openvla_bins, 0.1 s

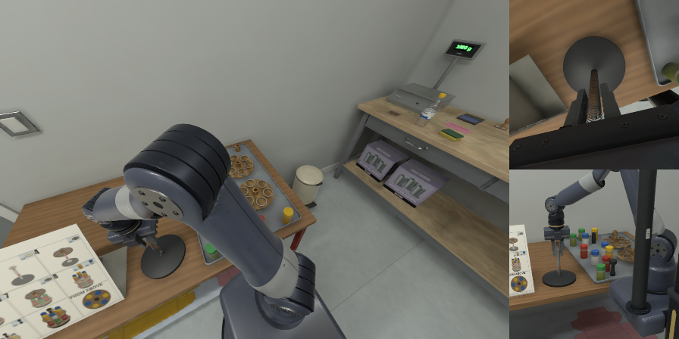R -352 242 566, 0 70 72, 95 -22 22, 23. Base. Camera 708, 0 -70 -71

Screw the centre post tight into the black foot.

128 127 128 128 96 95 54 128 128 128
